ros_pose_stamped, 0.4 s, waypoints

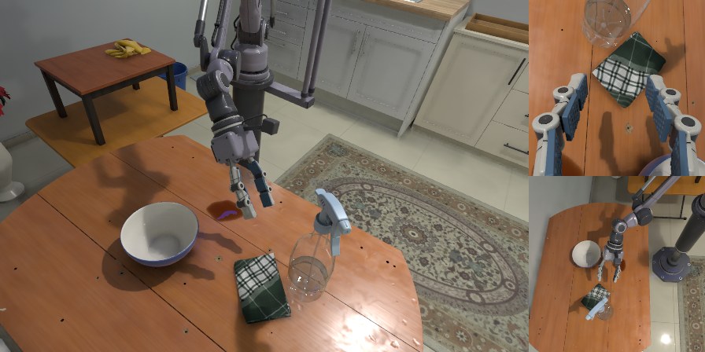R 485 406 925, 21 66 -72, 95 5 32, 56. Camera 836 640 1377, -63 -40 -67, -60 80 8
pose: {position: {x: 0.4846, y: 0.4063, z: 0.9251}, orientation: {x: -0.597, y: -0.708, z: -0.348, w: 0.144}}
gripper: {position: 0.0556}

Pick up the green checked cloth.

pose: {position: {x: 0.5426, y: 0.4603, z: 0.8448}, orientation: {x: -0.741, y: -0.539, z: -0.324, w: 0.236}}
